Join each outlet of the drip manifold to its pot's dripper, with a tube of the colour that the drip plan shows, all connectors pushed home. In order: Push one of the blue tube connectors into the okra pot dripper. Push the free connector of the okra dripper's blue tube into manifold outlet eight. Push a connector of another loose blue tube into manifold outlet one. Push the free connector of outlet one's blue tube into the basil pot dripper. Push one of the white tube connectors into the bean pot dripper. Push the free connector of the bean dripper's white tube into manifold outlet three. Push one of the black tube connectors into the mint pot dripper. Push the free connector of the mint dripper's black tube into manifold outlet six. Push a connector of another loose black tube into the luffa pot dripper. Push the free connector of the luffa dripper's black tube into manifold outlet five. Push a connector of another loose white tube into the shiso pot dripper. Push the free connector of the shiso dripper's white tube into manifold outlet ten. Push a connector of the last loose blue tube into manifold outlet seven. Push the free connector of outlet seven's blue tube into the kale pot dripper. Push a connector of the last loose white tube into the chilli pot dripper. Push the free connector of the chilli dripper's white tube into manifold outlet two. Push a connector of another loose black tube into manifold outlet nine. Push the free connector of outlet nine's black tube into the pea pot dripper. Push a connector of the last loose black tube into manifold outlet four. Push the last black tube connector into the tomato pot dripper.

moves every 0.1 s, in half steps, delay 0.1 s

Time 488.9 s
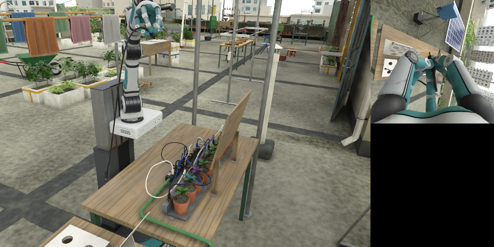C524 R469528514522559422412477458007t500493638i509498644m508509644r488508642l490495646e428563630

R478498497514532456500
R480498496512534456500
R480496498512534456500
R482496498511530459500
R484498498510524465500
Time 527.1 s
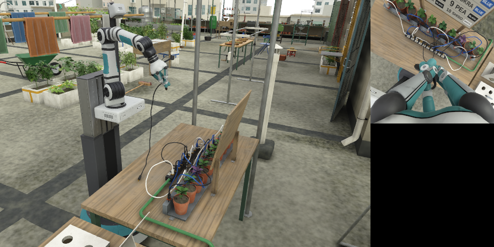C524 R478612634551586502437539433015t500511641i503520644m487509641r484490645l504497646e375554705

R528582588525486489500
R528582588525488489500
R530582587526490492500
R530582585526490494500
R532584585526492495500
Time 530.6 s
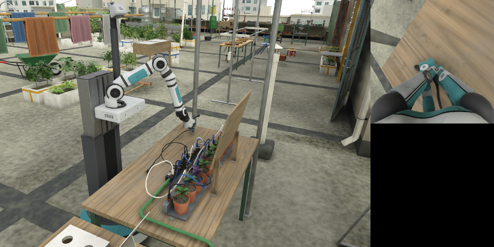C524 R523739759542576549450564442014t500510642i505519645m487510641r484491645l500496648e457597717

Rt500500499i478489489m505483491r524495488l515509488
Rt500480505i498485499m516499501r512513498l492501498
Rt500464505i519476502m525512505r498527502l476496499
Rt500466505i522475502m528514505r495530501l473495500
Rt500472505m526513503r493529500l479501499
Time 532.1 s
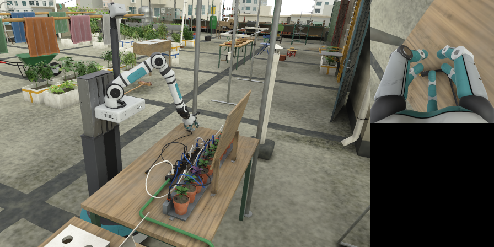C524 R523732760539579548451562438040t500472647i527492646m517523647r484523647l474491646e454593717

R499454506486486507500
R497458505486486507500
R498470502491490504500
R496486499
hold
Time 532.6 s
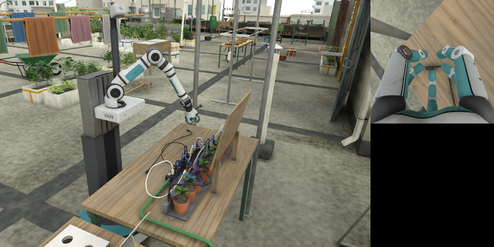C524 R523722761530585543456552427040t500472647i527492646m517523647r484523647l474491646e448585717

hold
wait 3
R496500499
hold
hold
R496474499496486499500t500501500m499499500r500499500
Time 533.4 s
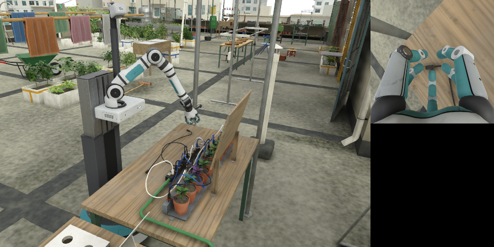C524 R523723761529585543456552427040t500472647i527492646m517523647r484523647l474491646e448585717

R494448499490472500500t500504500i496501500m497496500r502497500l504501500
R495426497488464499500t500505498i494502498m495494497r504494498l506502498
R495418497485460501500t500501500i500499500m499499500r501500500l500500501
R495412495484454500500t500501500i499500500m499499500r501498500l501501500
R493408494484450500500t500507497i490503495m494491495r506491495l510504495
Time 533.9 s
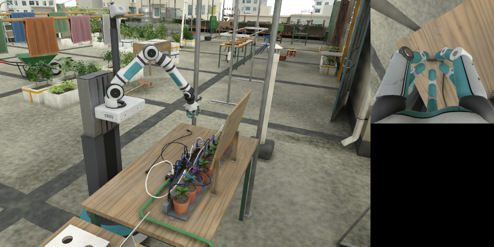C524 R522706760517590541480544412032t500476646i523492646m514519646r486520646l477492646e442579715

R495404495483450502500t500499500i501500500m500501500r499500500l500500501
R495402497481450502500t500499501i500500501m500501501r500501501l500500501
R494402499482448500500t500506497i492503496m495493496r505493496l508502496
R492402498484448500500t500498501i503499502m502502502r499503502l498499501
R492402498484450500500t500499501i502499501m502502501r499502501
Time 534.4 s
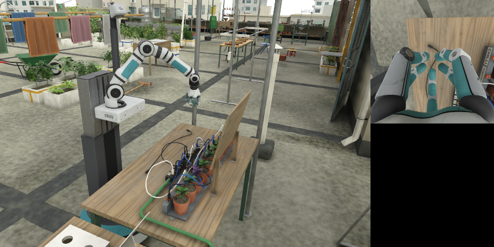C524 R520678759499596528528527408019t500481644i517495643m510513643r490514643l484495644e434571714

R492404498483450502500
R494414499485456501500
R494430499487464501500
R494456499492478500500i500500501
R496482499498490502500
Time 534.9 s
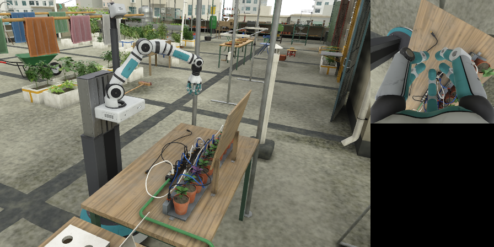C524 R519659758491599513559516421031t500477647i523492646m514519646r487519646l478493647e432570715

hold
R498500500
hold
hold
hold
R496502499
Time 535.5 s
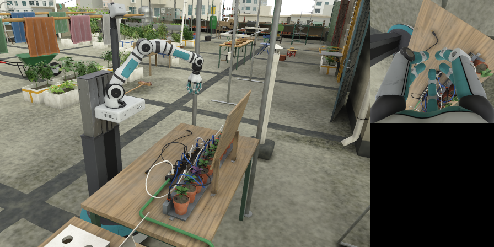C524 R519658758490599513560517422031t500477647i522492647m514519646r487519646l478493647e432571715

R496512499e502514502
R496520499e502526502
R498528500e500534502
R498532500e502538502
R497540497e502542502
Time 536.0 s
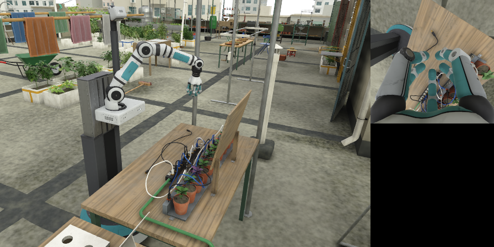C524 R519665758490599513560517422031t500477647i522492647m514519646r487519646l478493647e432577715

R497548497e502544502
R496546499e502544502
R496542499e502544502
R496538499e502544502
R498540500e502544502
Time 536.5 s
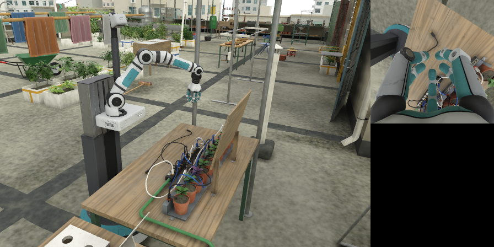C524 R519677758490599513560517422031t500477647i522492647m514519646r487519646l478493647e433586715

R498538500e502542502
R496536499e502540502
R497536497e502540502
R497536497e502542502
R498536500e502542502
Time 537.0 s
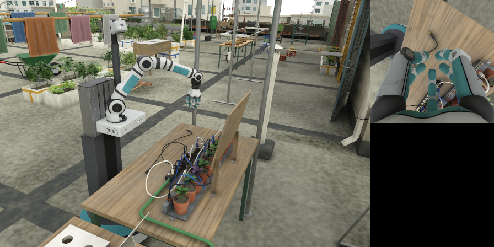C524 R519688758490599513560517422031t500477647i522492647m514519646r487519646l478493647e433597716

R498536500e502542502
R496540499e502542502
R496540499e502542502
R498536500e502542502
R498534500e500542502
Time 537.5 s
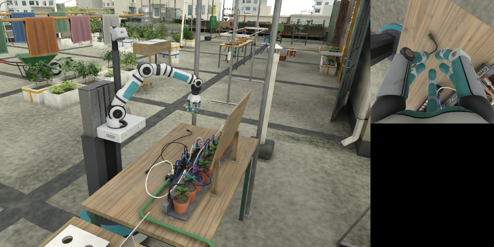C524 R519699758490599513560517422031t500477647i522492647m514519646r487519646l478493647e433608716

R497538497e500542502
R497538497e500542500
R498538500e502542502
R498538500e502542502
R498540500e502542502
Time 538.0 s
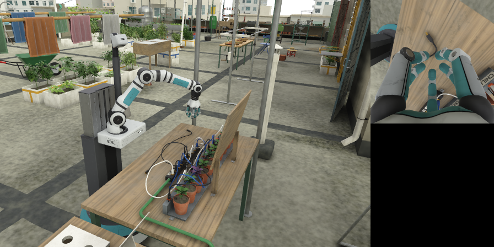C524 R519710758490599513560517422031t500477647i522492647m514519646r487519646l478493647e433619715

R496536499e500542502
R496536499e500542502
R498538500e502542502
R498540500e502542502
R498538500e502542502
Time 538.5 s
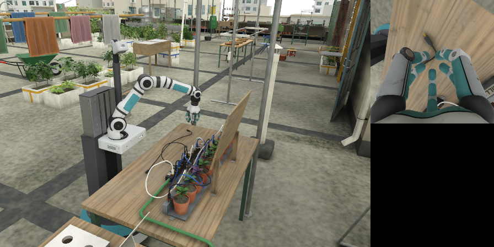C524 R519722758490599513560517422031t500477647i522492647m514519646r487519646l478493647e433633716

R496536499e500542500
R497536497e500542500
R498532498e500542500
R498526500e500540500
R498518500e500528502
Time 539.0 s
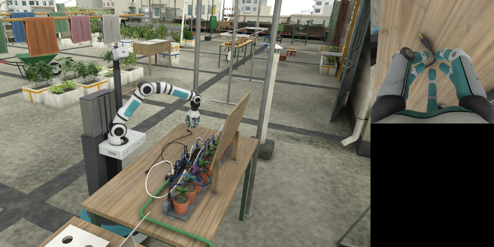C524 R519731758490599513560517422031t500477647i522492647m514519646r487519646l478493647e433641715

R498510500e500516502
hold
hold
hold
hold
R482518516
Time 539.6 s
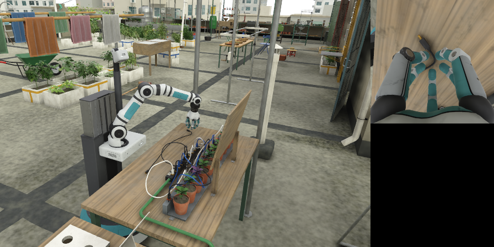C524 R519733758490599513560517422031t500477647i522492647m514519646r487519646l478493647e432645715

R470532534498498500500
R470532534
R478524524
R485522513
R492520507
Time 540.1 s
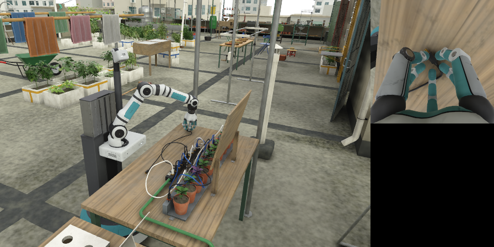C524 R513740765490599512561516422031t500477647i522492647m514519646r487519646l478493647e431645718

R496520501
R498518500
R498510500
hold
hold
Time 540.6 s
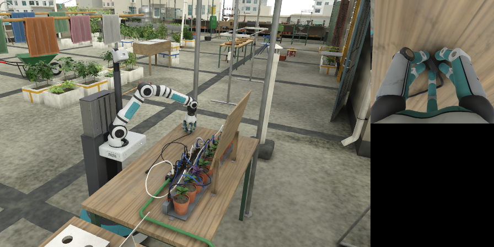C524 R513744766490599513561516422030t500476647i522492647m514519646r486518646l478493647e432646719

Ri498501500m500500501r500500501l502501500
Ri495502500m498497501r502497501l505502500
Ri495502500
Ri494502500m498497501r503497501l505502500
R496506499i494502499m497496500r500501500l505502499
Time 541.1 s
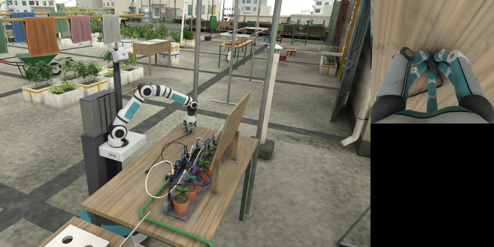C524 R513744766490599512561516422027t500476647i518494647m512516647r488516647l482494647e432646719

Ri494502500m500501500r500501500l505502500
Ri494502500l505501500
Ri495502500m501502500l505501500
Rt500503499i497501498m498498499r501499499l503500498
Rt500504498i496501496m497496498r502497498l504501497
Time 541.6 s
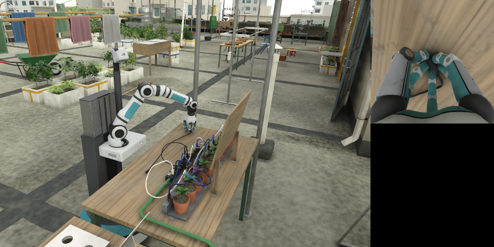C524 R513744766490599512561516422027t500476647i513496648m512516646r488516646l486496648e432646719

R498504500503500503500m497497499r502497499
R498498498510500508500
R499494496519500515500i496500498
R501494494523500515500
R501496494521500515500
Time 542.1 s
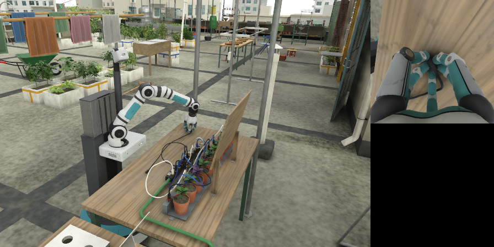C524 R513744766483596522559528424024t500477646i513497646m510514646r489515646l486497646e434647718

R501496496512500509500
hold
hold
hold
Rt500512494i483503490m491487491r510488491l516503490
Rt500525485i467509474m481473476r520474476l532508474
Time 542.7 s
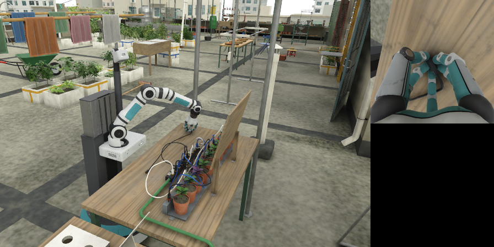C524 R513744765478593529557536427023t500477646i513497646m510514646r488515646l486497646e437649716

Rt500535473i456512453m474464456r527465457l544511453
Rt500536471i456512450m475466456r525466458l545510451
Rm476468458r523468461l545508452
R496496499t500528477i459515452r520469462
R496484499l545501454
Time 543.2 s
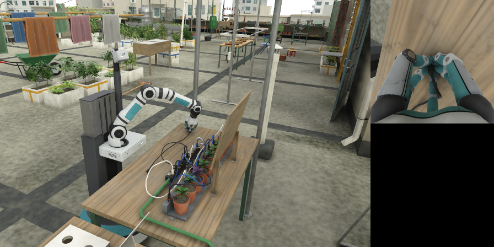C524 R513744765478593529557536427005t500486641i508494644m507504641r498510640l488505643e437649716

R496468499t500526480i461517456m476474464r515470467l542500459
R498448500t500522484i465516464m478479472r511474475l537499467
R498440498t500519487i468515470m480482477r509477480l533498473
R498458498
hold
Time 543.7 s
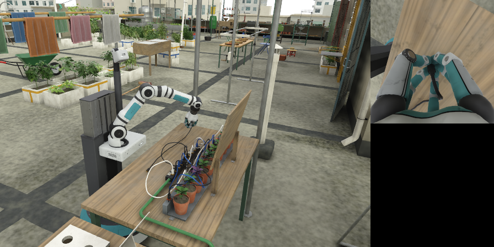C524 R513733765478593529557536427007t500486642i508492644m509503641r501510640l490506642e434646715

R498498500
hold
hold
hold
hold
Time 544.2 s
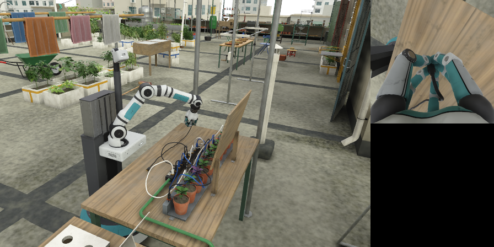C524 R513732765478593529557536427007t500485642i508492644m509503641r501510640l490506643e434646715

R497494497
R494470489501498494500
R494444474503496488500
R487422450502492480500
R481418428502486474500
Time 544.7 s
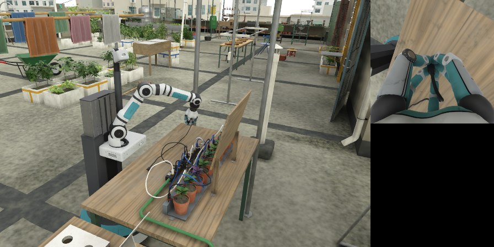C524 R512725761483594530561534428007t500485642i508492644m509503641r501510640l490506643e426641711

R479424411500484473500
R477438401497484477500
R478452395497486479500
R477460390495488478500t500523483i464516463m477478471r511473474l537499467
R476468388492490480500t500523484i464516464m477479472r511474475
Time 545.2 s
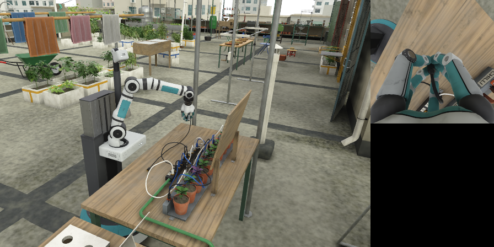C524 R508708736501596528576517438007t500485642i508492644m509503641r501510640l490506642e406631701

R474476388489490483500t500523483i464517463
R476484386489492485500t500526480i461518457m475476466r513471469l540499461
R479490385487492485500t500529476i459518450m474473460r515468464l543499455
R479496385486494489500
R479502385486494491500
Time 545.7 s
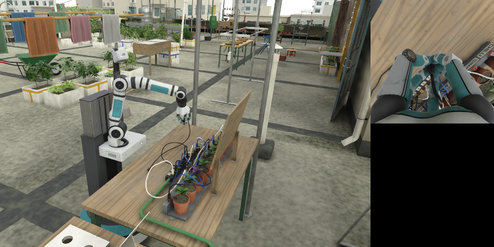C524 R503703708513597521582501443006t500486642i508492644m509503641r501509639l490506642e394629697

R482508385485492493500
R482516385485492495500
R486528386486492499500r511469467l539497458
R491540392487492503500
R502562408492490508500
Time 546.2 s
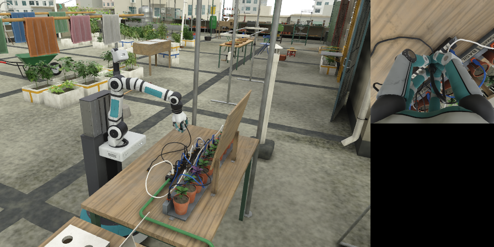C524 R498708673518598509586489451010t500486642i508490644m513499640r508508637l495508639e392629694

R513578425495490511500r508471469l537496460
R524578448496494509500m470478462l537496461
R536564469r508471470
R544542477
R546520477
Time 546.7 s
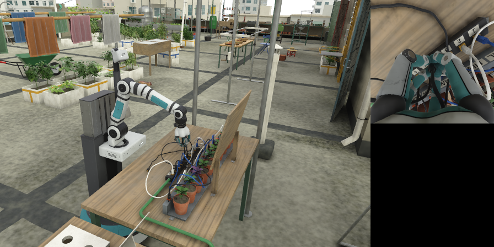C524 R504726659510599507590494456010t500486642i508490644m513498640r508508636l496509639e406632688

R542504479i459521450
R533496483
R517496489
hold
R498498500
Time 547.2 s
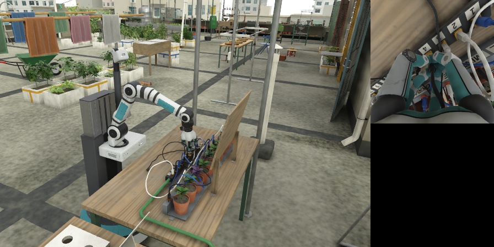C524 R514728654511599507590493456010t500486642i508490644m513498640r508508636l496509639e416635684

hold
hold
hold
hold
hold
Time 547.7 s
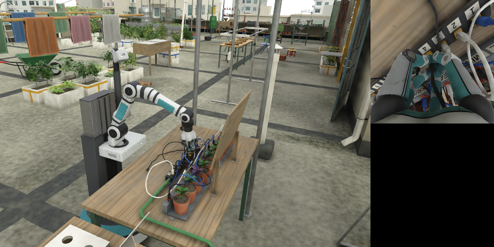C524 R514728654511599506590493456010t500486642i508490644m513498640r508508636l496509639e416635684

hold
hold
hold
R498478502502506500500
R494458507504514501500
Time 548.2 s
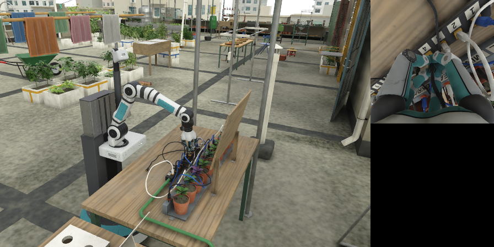C524 R514728654511599506590493456010t500486642i508490644m513498640r508508636l496509639e416635684

R495446523505520503500
R495442542507524506500
R497450559507526506500
R499462567507526504500
R500474572507526504500
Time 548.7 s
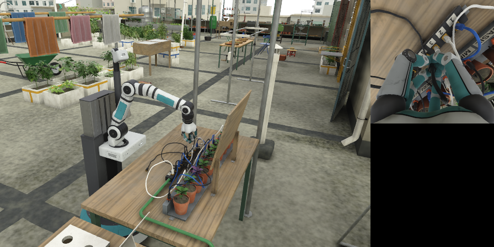C524 R513716663509599509580498440010t500486642i508490644m513498640r508508636l496509639e412634688

R500482574507528504500
R501488576507528504500
R501490576509526504500
R501496576509526504500
R501498576507526504500
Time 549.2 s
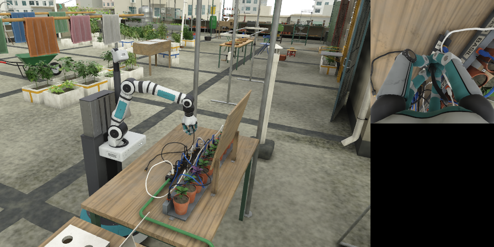C524 R514711685508599514560507420010t500486642i508490644m513498640r508508636l496509639e409632693

R501502576507526504500
R501504576509526504500
R503506577509526504500
R503508577507526504500
R504510575507526506500
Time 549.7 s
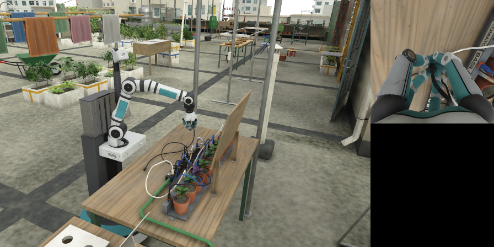C524 R515712705508598519540514410010t500486642i508490644m513498640r508508636l496509639e410632696

R504512575507526504500
R504516575507526504500
R502516574509526504500
R502518572509526504500
R502522572507526504500
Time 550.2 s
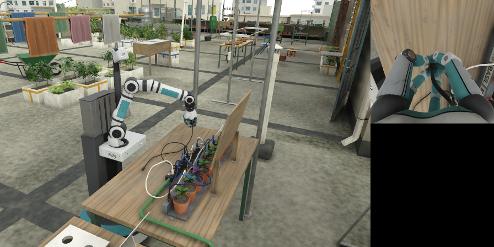C524 R517717728509597523514522403010t500486642i508490644m513498640r508508636l496509639e413633701

R502526572507526504500
R503526570507528504500
R503530568507528504500
R504534566507526504500
R502538564507526504500
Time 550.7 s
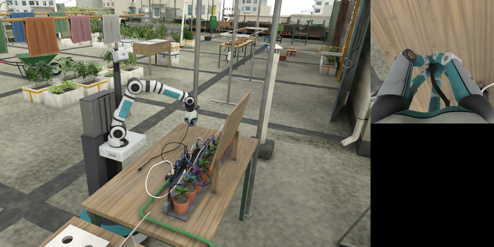C524 R518724745511596526490527404010t500486642i508490644m513498640r508508636l496509639e416635705

R501544562507526504500
R502552554508526502500
R503556544508526502500
R500552529507522504500
R499542514505516503500t500523483i465516465m477479471r509478477l530500472
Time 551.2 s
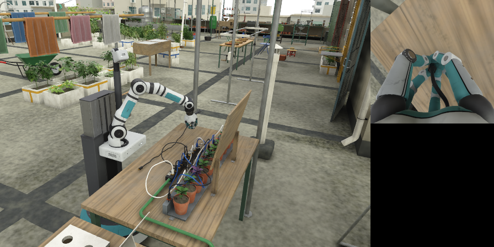C524 R519739762514594529464533413010t500486642i508490644m513498640r508508636l496509639e423639712

R497524503504508501500t500508495i486507491m490493493r502491494l512500492
Rt500499500i499500500m499500500r499500500l500499500
Ri500501500m499501500l499499501
Rt500497501i504501500m501506502r493505504l494495503
Rt500491502i511500500m501515504r487510507l485492504
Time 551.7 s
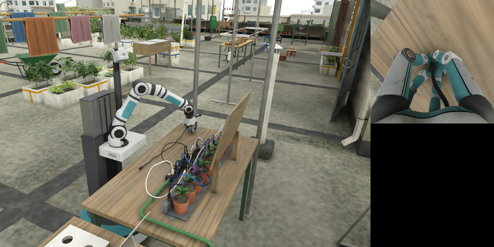C524 R519744763515594531459534415015t500482643i511488646m516500641r508510637l493509641e424640712

R498498500t500488502i513499500m503517504r485513507l483486505
Rt500490502i513502500m501517503r483509506l483487504
Rm500511502r487505504l490490503
Rt500499501m501507502r491503503
R498498500t500501501m500506502r492503503
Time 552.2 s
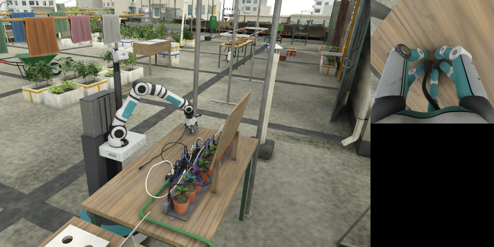C524 R519744763515594531459534415035t500471646i525490646m516518645r489520644l474493646e424640712

R498488500m500506502r493504502l499499500
R496476499m500506502r493504502
R498454500m500503501r497502501l500499500
R498438500m501500500r501500500
R496428499m500499500
